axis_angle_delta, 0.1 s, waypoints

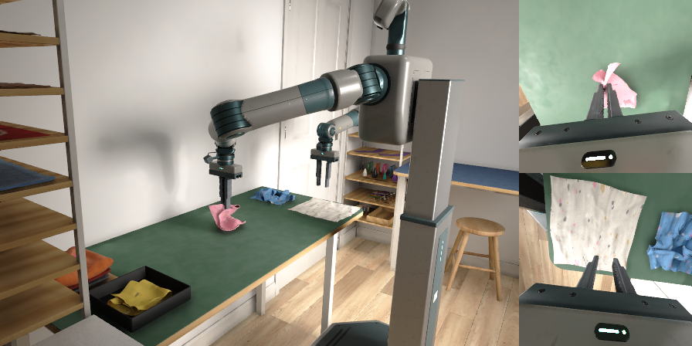R 426 -223 888, 0 1 -100, 100 2 0, 34. L 539 351 899, 0 0 -100, 100 2 0, 8. Base. Camera -464 1469 1396, 58 -78 -24, -80 -61 2

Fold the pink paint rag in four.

right position: 0.1 -0.1 -0.1; rotation: -0.70 -0.71 0.08 0.7
left position: 2.3 1.1 3.0; rotation: -0.03 0.11 0.99 16.8; gripper: 0.6
base: 0.0 -0.1 0.0
